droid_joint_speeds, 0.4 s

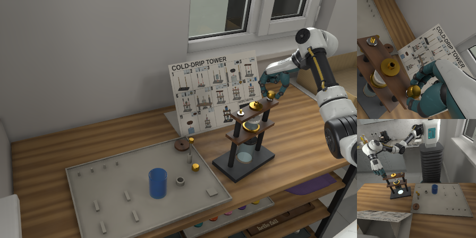R joints 60 38 58 49 -94 -42, 583 -499 276, -1 0 -100, 88 47 -1, 24, tips 16 27 124, 24 66 125, 6 65 125, -10 40 66, -21 39 60. Torso joints 372. Base. Camera 12 274 825, 66 -45 -60, -54 -84 4

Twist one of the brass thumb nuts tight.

[0.26, -0.04, -0.41, -0.03, -0.09, -0.48, 0.92, 0.000, 0.015, -0.004, -0.002, -0.006, -0.001, 0.000, -0.006, -0.004, 0.000, 0.000, -0.008, -0.001, 0.000, -0.008, 0.000, 0.000, 0.000, 0.000]
